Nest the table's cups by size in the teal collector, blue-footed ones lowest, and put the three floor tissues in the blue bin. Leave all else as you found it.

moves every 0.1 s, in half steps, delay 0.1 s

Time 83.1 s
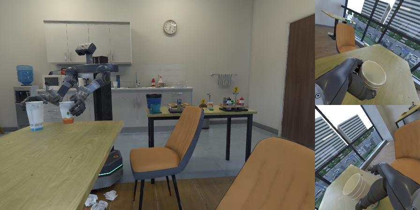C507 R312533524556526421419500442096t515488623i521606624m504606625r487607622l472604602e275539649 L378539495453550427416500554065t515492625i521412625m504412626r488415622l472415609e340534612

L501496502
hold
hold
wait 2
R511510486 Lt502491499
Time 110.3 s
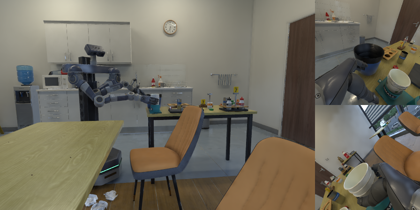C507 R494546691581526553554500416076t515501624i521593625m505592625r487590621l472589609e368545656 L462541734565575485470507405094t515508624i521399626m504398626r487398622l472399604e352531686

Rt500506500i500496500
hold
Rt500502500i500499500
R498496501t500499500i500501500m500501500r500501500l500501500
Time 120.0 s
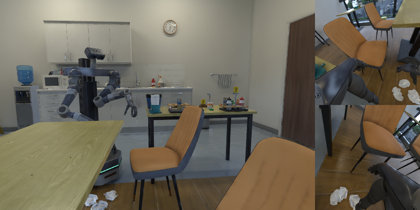C507 R398648614495599512593509464096t515488623i521605624m504606625r487607621l472601604e304565621 L434580661474593476423495563094t515508624i521399626m504398626r487398622l472399604e355554694

R498552501e507544502 L498552501e500544503
R498548501e504542502 L500548503e501544502
R501540502e503540500 L501542502e503542500
R501538502e502540499 L501538502e502540499
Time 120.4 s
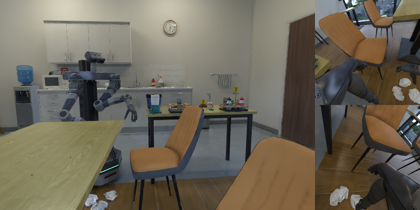C507 R398659614495599512593509464096t515488623i521605624m504606625r487607621l472601604e305575621 L434591661474593476423495563094t515508624i521399626m504398626r487398622l472399604e355563695

R498538501e500540500 L500538503e502540499
R498536501e500540500 L500536503e502540499
R498538501e502540499 L498538501e502540499
R500540500e502542499 L500542503e502542499
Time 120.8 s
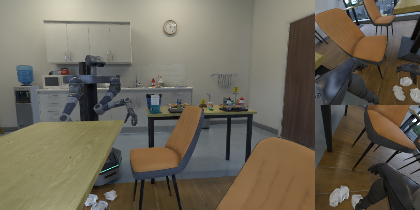C507 R398667614495599512593509464096t515488623i521605624m504606625r487607621l472601604e305584621 L434599661474593476423495563094t515508624i521399626m504398626r487398622l472399604e355572694

R500542500e503542500 L498544501e502542499
R500540500e502542499 L500540500e502542499
R498540501e502542499 L500540500e502542499
R498540501e500542500 L500540503e502542499
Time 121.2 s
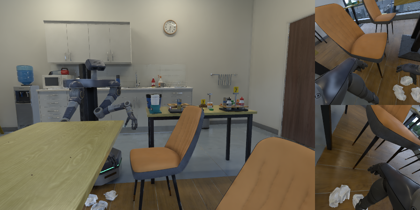C507 R398678614495599512593509464096t515488623i521605624m504606625r487607621l472601604e305593621 L434610661474593476423495563094t515508624i521399626m504398626r487398622l472399604e355582694

R500538500e500542500 L500538503e502540499
R501540502e503542500 L500540503e502542499
R501540502e502542499 L501540502e502542499
R498542501e502542499 L500544500e503544500
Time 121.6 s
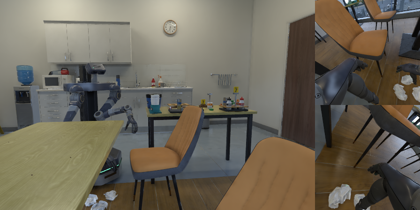C507 R398687614495599512593509464096t515488623i521605624m504606625r487607621l472601604e305602621 L434619661474593476423495563094t515508624i521399626m504398626r487398622l472399604e355591694

R498540501e500542500 L498542501e502542499
R500542500e503542500 L500542503e500542500
R500540500e503540500 L500540503e502540499
R500536500e500540500 L500538500e502540499
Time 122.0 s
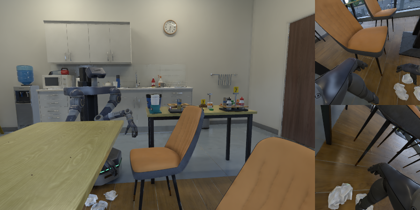C507 R398697614495599512593509464096t515488623i521605624m504606625r487607621l472601604e305611621 L434629661474593476423495563094t515508624i521399626m504398626r487398622l472399604e355600694

R500538500e500540500 L500538500e502540499
R500538500e502540499 L498538501e502540499
R500538503e502540499 L500540503e502542499
R498540501e500542500 L500540503e502542499
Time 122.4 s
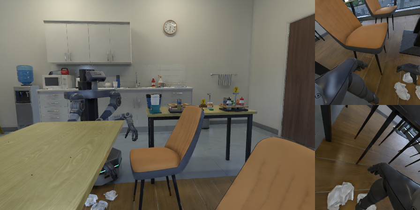C507 R398705614495599512593509464096t515488623i521605624m504606625r487607621l472601604e305620621 L434637661474593476423495563094t515508624i521399626m504398626r487398622l472399604e355609694

R500542500e503542500 L501542502e503542500
R500540500e503540500 L500542500e501542502
R501538502e502540499 L498538501e500540500
R498538501e500542500 L498538501e502540499
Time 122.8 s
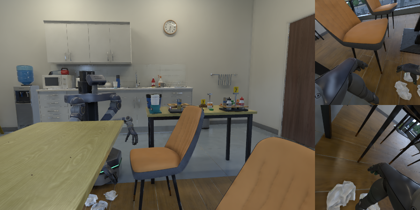C507 R398714614495599512593509464096t515488623i521605624m504606625r487607621l472601604e305630621 L434646661474593476423495563094t515508624i521399626m504398626r487398622l472399604e355618694

R498538501e500542500 L500538500e502540499
R500540500e502540499 L501540502e502540499
R501538502e502540499 L500540503e502540499
R500538500e502540499 L498540501e502542499
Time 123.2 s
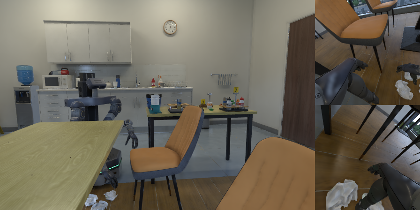C507 R398723614495599512593509464096t515488623i521605624m504606625r487607621l472601604e305639621 L434655661474593476423495563094t515508624i521399626m504398626r487398622l472399604e355627694

R500538500e500542500 L500538500e502540499
R500534500e499540498 L500532500e502538496
R500526500e496536498 L498526501e503534495
R500518500e499526498 L500520503e503526497
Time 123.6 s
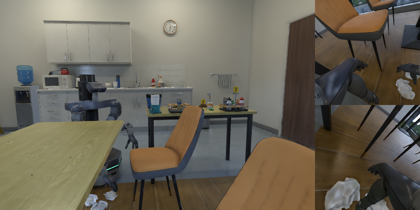C507 R398730614495599512593509464096t515488623i521605624m504606625r487607621l472601604e304647621 L434662661474593476423495563094t515508624i521399626m504398626r487398622l472399604e355636694

R500512500e500516500 L501514502e502516499
R498508501 L500508500
hold
R500500500
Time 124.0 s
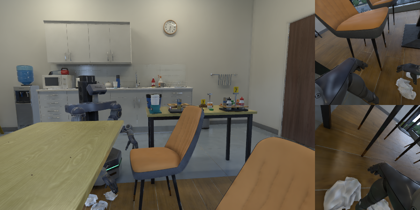C507 R398733614495599512593509464096t515488623i521605624m504606625r487607621l472601604e304649621 L434665661474593476423495563094t515508624i521399626m504398626r487398622l472399604e355638694

hold
hold
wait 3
R484500493497502500500
R466500481496504501500
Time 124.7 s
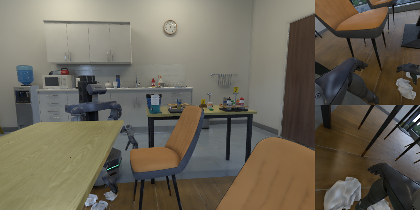C507 R396733613495599511593508463096t515488623i521605624m504606625r487607621l472601604e303650622 L434665661474593476423495563094t515508624i521399626m504398626r487398622l472399604e355638694

R448500470494508499500
R434502463492510499500
R426508462492514499500
R421512463493516498500
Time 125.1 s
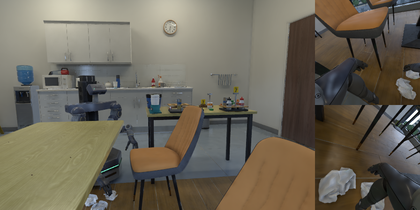C507 R381734605497600505589505454096t515488623i521605624m504606625r487607621l472601604e291650627 L434665661474593476423495563094t515508624i521399626m504398626r487398622l472399604e355638694

R422512468495518497500
R429514473496520498500
R446512482497518497500
R464508488499512498500
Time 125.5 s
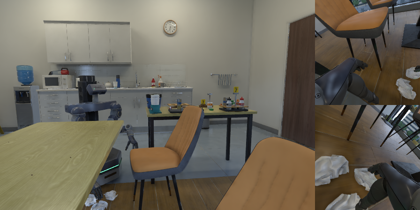C507 R368737599501600503582501443096t515488623i521605624m504606625r487607621l472601604e281650636 L434665661474593476423495563094t515508624i521399626m504398626r487398622l472399604e355638694

R482504494
hold
hold
hold
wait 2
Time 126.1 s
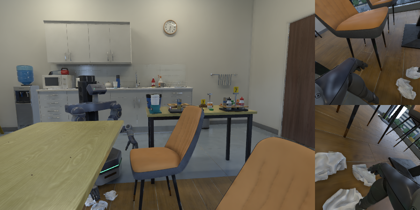C507 R366737599500600503581502442096t515488623i521605624m504606625r487607621l472601604e280650637 L434665661474593476423495563094t515508624i521399626m504398626r487398622l472399604e355638694

R499498498
hold
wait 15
R500520500
R500544500499502498500
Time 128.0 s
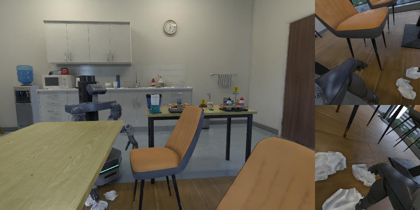C507 R366738598500600503581502442096t515488623i521605624m504606625r487607621l472601604e281650636 L434665661474593476423495563094t515508624i521399626m504398626r487398622l472399604e355638694

R500558500
R500560497
R500552497497500500500
R500538500
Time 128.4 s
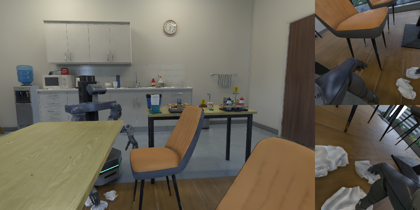C507 R366751598501600503581501441096t515488623i521605624m504606625r487607621l472601604e288654637 L434665661474593476423495563094t515508624i521399626m504398626r487398622l472399604e355638694

R500520500
R499506498
hold
hold
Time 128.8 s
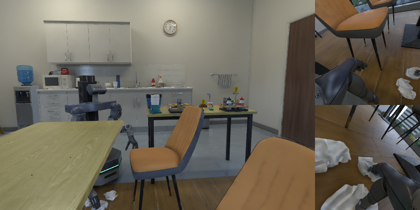C507 R366755598501600502581500441096t515488623i521605624m505606625r487607621l472601604e290654637 L434665661474593476423495563094t515508624i521399626m504398626r487398622l472399604e355638694

Rm499500500
hold
Rt500509501i500492501m500495500r500494500l500495503
Rt500512501i500485501m500488500r500487500l500489505
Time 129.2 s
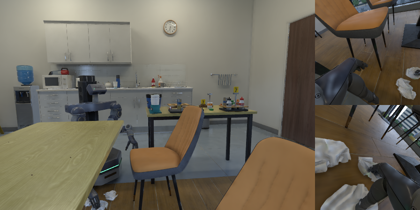C507 R366755598501600502581500441096t515488623i521605624m504606625r487607621l472601604e290655638 L434665661474593476423495563094t515508624i521399626m504398626r487398622l472399604e355638694

R501500502503500500500t500515501i500486501r500488500
Rt500513500i500489500m500488500r500488500l500490503
Rt500513500i500489500m500488500r500487500l500489501
Rt500513500i500489500m500488500r500488500l500488500
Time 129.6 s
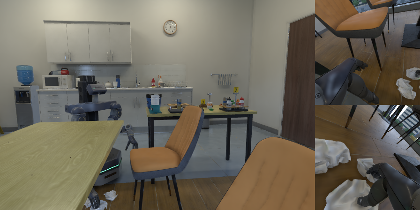C507 R367755598501600503581501441071t515505624i521588626m504594625r487591621l472588609e290654636 L434665661474593476423495563094t515508624i521399626m504398626r487398622l472399604e355638694

Rt500513500i500489500m500488500r500488500l500490500
Rt500511500i500488500m500488500r500488500l500489500
Rt500509500i500488500m500488500r500488500l500488500
Rt500509500i500487500m500488500r500488500l500489500
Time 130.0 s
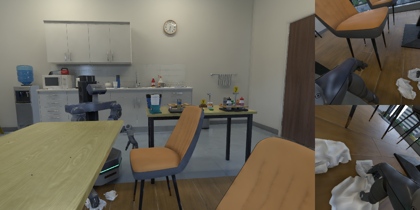C507 R367755598501600503581501441039t515521624i521572626m504578625r487574622l472571609e290654636 L434665661474593476423495563094t515508624i521399626m504398626r487398622l472399604e355638694

Rt500509500i500493500m500488500r500488500l500495500
Rt500510500i500493499m500488500r500495500l500496500
Rt500500499m500499500r500495500
Rt501507498i500491498m500499499r500496500l500496500
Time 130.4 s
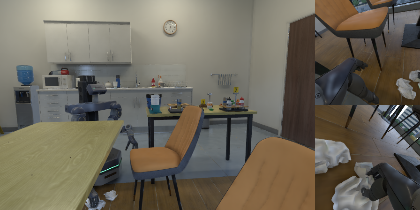C507 R367755598501600503581501441019t515530624i521563625m504566625r487564622l472564609e290654636 L434665661474593476423495563094t515508624i521399626m504398626r487398622l472399604e355638694

Rt500502500i500498500m500496500r500498500l500499500
R500498500t500502501m500496501
Rt499500501
Rt500503499i500498500m500499500r500496500l500496500
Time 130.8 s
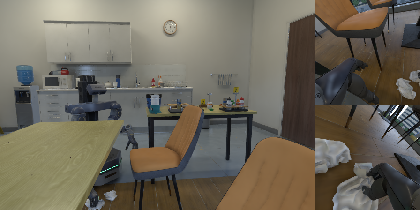C507 R366755598501600503581501441015t515532624i521560625m504563625r487562622l472563609e290654636 L434665661474593476423495563094t515508624i521399626m504398626r487398622l472399604e355638694

Rt501514496i500492498m500497499r500495500
Rt500501500i500501500m500497500r500501500l501501500
R500498500t500501501i500497500m500495500r500495500l501494500 L496510495500504500500t500505499i500495499m500495500r500495500l500497498
R500496500498500501500t499498502i500499501m500496500r500495500 L489528486500512500500
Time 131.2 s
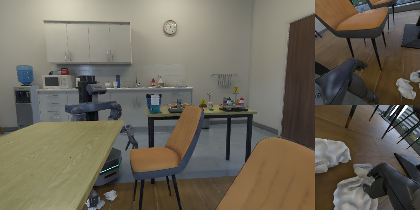C507 R366755598501600503581501441007t515537623i521558625m504560625r487559622l472560610e290654636 L433666660473593476423495564096t515509624i521398626m504397626r487397622l472398603e355638694

R499496498m500495500 L480550472500520497500
Rt500504500i500496500m500495500r500494500l500494499 L474570462502528496500
R500496500t500504500i500496500m500495500r500494500l500494500 L468580454502532496500l500499500
R501494502t500504500i500496500m500495500r500494500 L464584455501534494500e500522528
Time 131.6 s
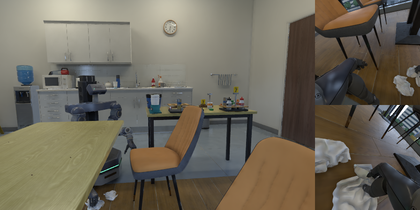C507 R366754598500600502581501441000t515539624i521553625m504554625r487551622l472551609e290654637 L428680653471594483437495578096t515512623i521395624m504393626r487393622l472396602e355643700

R500482500t500505500i500495500m500495500 L461584455499534493500e501520527
R500464500t500506500i500494499m500495500 L458584454501534492500e506522526
R499448498t500507499m500495499 L455584457501534492500e509522524
R499436496500502500500t501508497m500498499 L452582459501534492500e509518521
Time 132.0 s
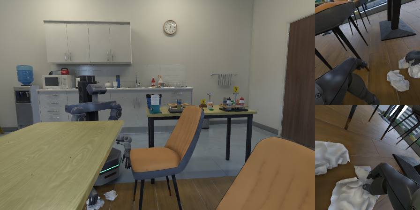C507 R366747598500600502581501441000t515539626i522552626m504550626r487547622l473549610e285653637 L419699643473596492460497592096t515512623i521395624m504393626r487393622l472395602e356648705

R499432486501506502500t502520493i498488496m501494497 L450582461501534489500e512516518
R497432471502512506500t503530487i498483493m501492496e482484484 L447580460500534487500e514514514
R494436451503518507500t504533485i498481492m501491495 L444580463500532487500e513512510
R494440433505526509500 L443578464498532488500e514508504
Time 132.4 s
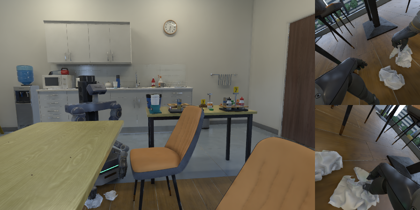C507 R365733591497600504575505434000t514540625i518552626m504550626r487547622l473549610e281649635 L407717634480598499485498599096t515512623i521395624m504393626r487393622l472395602e358651708

R494440425508528509500 L442576467497532487500e517506499
R493436431508524504500 L441574468499530486500
R496442444506518501500 L449562472498526488500
R497456461503512497500 L464544481497520493500
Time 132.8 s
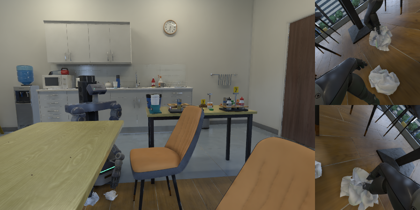C507 R364720577494599510562512422000t515540626i520552626m504550626r487547622l473549610e283646627 L395734627489599502508499600096t515512623i521395624m504393626r487393622l472395602e363651707

R499470480 L478526489496512495500
R499486493 L491510495497504497500
R500496497500500500500
hold
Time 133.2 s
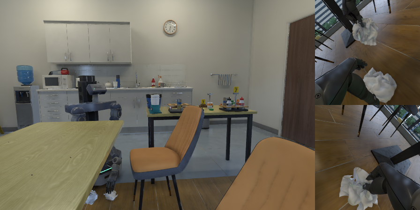C507 R364716574496599511560512421000t515540626i520552626m504550626r487547622l473549610e283645626 L392737626492600501513500599096t515512623i521395624m504393626r487393622l472395602e364651706

hold
hold
hold
hold
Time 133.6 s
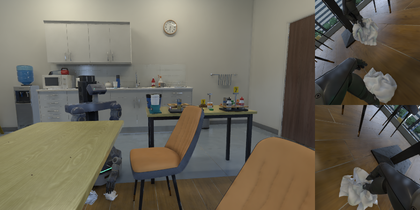C507 R364716574496599511560512421000t515540626i520552626m504550626r487547622l473549610e283645625 L392737626492600501513500599096t515512623i521395624m504393626r487393622l472395602e364651706

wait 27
L514506501t500489501i500511501m500507499r501507500l500505503
L527516504t500483501i500516501m500512499r501512500l500509505
L523532502t500485501i500515501m500511500r500511500
L508546501t500487500i500513500m500513500r500511500l501510504
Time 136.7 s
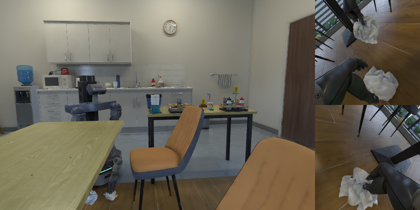C507 R364716574496599511560512421000t515540626i520552626m504550626r487547622l473549610e283645625 L396740626492600501513500599080t515500624i521407625m504402625r488402622l472401605e368651704

L503552500t500487500i500513500m500513500r500511500l501511503
L500552500t500487500i500512500m500512500r500511500l501510502
L500542500t500488500i500512500m500512500r500511500l500512501
L500530500t500490500i500512500m500512500r500512500l500512500
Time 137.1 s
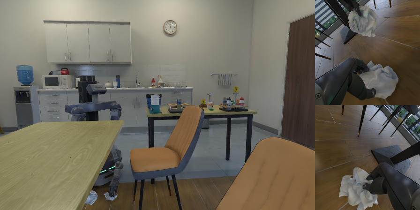C507 R364716574496599511560512421000t515540626i520552626m504550626r487547622l473549610e283645626 L396752626492600501513500599050t515485624i521422625m504417625r488415622l473414609e379650700

L500516500t500491500i500512500m500512500r500512500l500512500
Lt500491500i500511500m500512500r500512500l500511500
Lt500491500i500505500m500512500r500513500l500512500
Lt500499500m500502500l500508500
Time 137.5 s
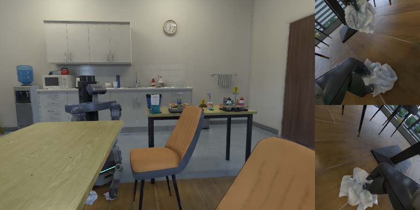C507 R364716574496599511560512421000t515540626i520552626m504550626r487547622l473549610e283645626 L397754626492600501513500599025t515474624i521437626m504431625r488430622l473429609e382650699

Lt501490497i499507498m500502499r500509500l500507500
Lt502480493i499514496m500504498r500506499l500505500
Lt503473490i499517495m500507498
Lt502481492
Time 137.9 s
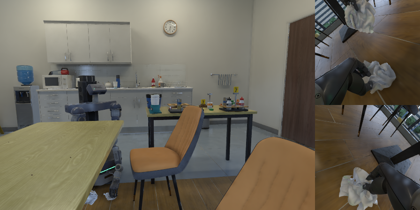C507 R364716574496599511560512421000t515540626i520552626m504550626r487547622l473549610e283645626 L396755626492600501513500599002t516459620i521446624m504438623r488441621l472439609e382650699

Lt502486494m500504499r500502500l500502500
Lt502489496m500503500r500503500l500503500
Lt502492497i499509497m500501500r500504500l500503500
Lt501496499i499508498m500500501l500503500
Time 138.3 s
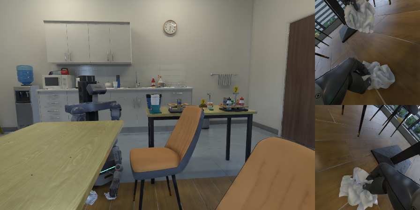C507 R364716574496599511560512421000t515540626i520552626m504550626r487547622l473549610e283645626 L397755626492600501513500599000t515457620i521445624m504441623r488443621l472442609e382650699

Lt501499501i500506499r500503500l500503500
L500498497t501502501i500505499m500499501
Lt501503501i500504499r500502500l500502500
L500498500t500503501i500503499m500500501r500502500
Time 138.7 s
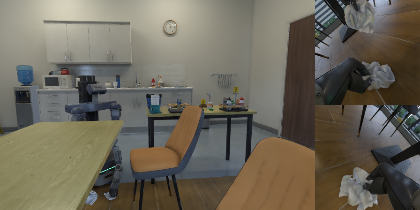C507 R364716574496599511560512421000t515540626i520552626m504550626r487547622l473549610e283645626 L397755626492600501513500599001t515460622i521447625m504441624r488447621l472445609e382650699

Lt500503502i500502500m500500501
Lt500503501m500499501
Li500500501l500501500
Lm500500501r500501500
Lt500499500i500501499
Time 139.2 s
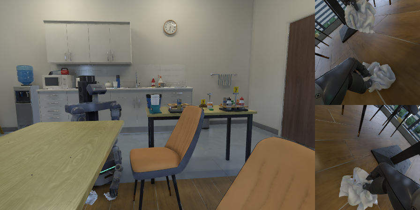C507 R364716574496599511560512421000t515540626i520552626m504550626r487547622l473549610e283645626 L397755626492600501513500599004t515464623i521448626m504441625r488449621l472446609e382650699

L498498501t501491498i500505498m500502500
Lt502482494i499510496m500505498
L498498501500498500500t503475489i499513494m500507497l500501500
L498496501i498515493r500501500
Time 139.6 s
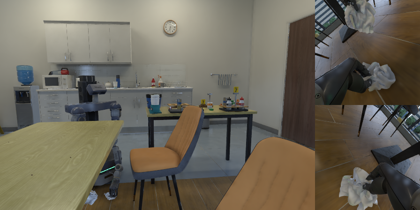C507 R364716574496599511560512421000t515540626i520552626m504550626r487547622l473549610e283645626 L396755626492600501512500599000t515459623i521447626m504445624r488449621l472447609e381650699

L501494502t503478490i498516493m500504498l500502500
L501490502i498517493r500502500
L500476500i502518493
L500456500t506479490m501504499e450502512
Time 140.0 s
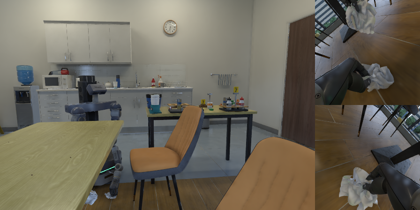C507 R364716574496599511560512421000t515540626i520552626m504550626r487547622l473549610e283645626 L396751626492600501512500599000t511458622i516446626m504446623r488451621l472449609e377651701

L500440500t507478490l501501500
L499430498i503519493
L506428488498500501500r500501500
L516430472494500502500i502519492m500504498l500501500
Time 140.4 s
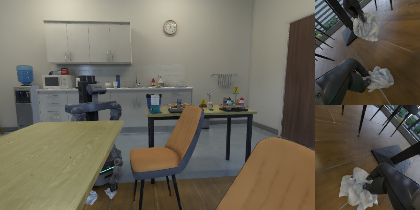C507 R364716574496599511560512421000t515540626i520552626m504550626r487547622l473549610e283645625 L397736624492600500512501599000t513459623i519447626m505447624r488452621l473450609e367651705

L529430463489498499500t505476489m500504498e493486482
L542430463485494494500t505476489m500504498r500501500e492488483
L540444473485494491500e494494492
L527460483488496492500i499519492
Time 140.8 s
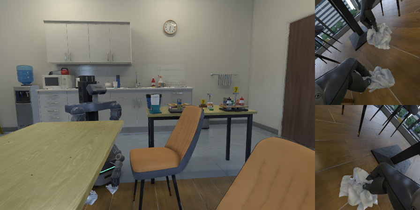C507 R364716574496599511560512421000t515540626i520552626m504550626r487547622l473549610e283645625 L405723617495599491509510599000t513458623i520447626m504447623r488452621l472450609e365649702

L515478493
L506494498499498498500
Ll500501500
Lm500505498
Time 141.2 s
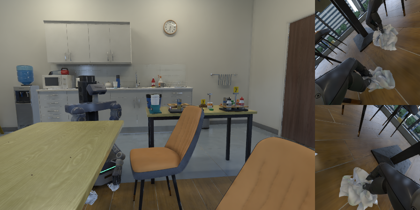C507 R364716574496599511560512421000t515540626i520552626m504550626r487547622l473549610e283645625 L407721616498599488508512599000t514457622i523448626m504447623r488453621l472450609e365649702

hold
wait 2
L500500503
hold
hold
